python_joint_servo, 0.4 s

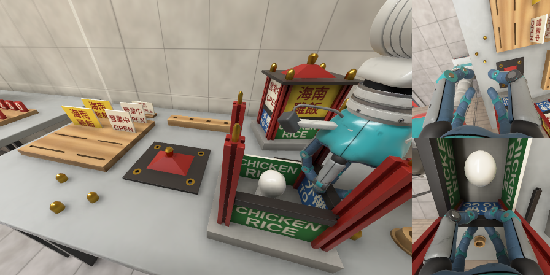R joints 90 44 -99 119 -98 66 -42, 351 -131 114, 0 -2 -100, 72 -69 1, 21, tips 0 -17 123, 17 0 122, 0 18 122, -18 0 123. L joints 84 116 -69 138 -66 87 76, 263 400 318, -1 -1 -100, 83 56 -1, 36, tips 0 25 123, 25 0 123, 0 -25 123, -25 0 123. Torso joints 418. Base. Head 15 35. Camera 162 23 308, 79 21 -57, 26 -97 0
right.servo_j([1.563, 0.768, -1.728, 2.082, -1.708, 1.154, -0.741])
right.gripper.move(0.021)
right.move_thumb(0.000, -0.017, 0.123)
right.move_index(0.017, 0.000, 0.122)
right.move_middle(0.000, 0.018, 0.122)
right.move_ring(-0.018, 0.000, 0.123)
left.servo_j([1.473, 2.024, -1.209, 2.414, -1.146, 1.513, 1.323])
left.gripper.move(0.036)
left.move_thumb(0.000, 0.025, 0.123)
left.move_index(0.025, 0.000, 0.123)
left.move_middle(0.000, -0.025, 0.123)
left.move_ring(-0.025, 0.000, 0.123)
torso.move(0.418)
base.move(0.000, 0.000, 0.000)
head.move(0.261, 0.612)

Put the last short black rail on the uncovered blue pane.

right.servo_j([1.563, 0.768, -1.729, 2.082, -1.711, 1.154, -0.740])
right.gripper.move(0.028)
right.move_thumb(0.000, -0.021, 0.123)
right.move_index(0.021, 0.000, 0.122)
right.move_middle(0.000, 0.022, 0.122)
right.move_ring(-0.022, 0.000, 0.123)
head.move(0.260, 0.612)
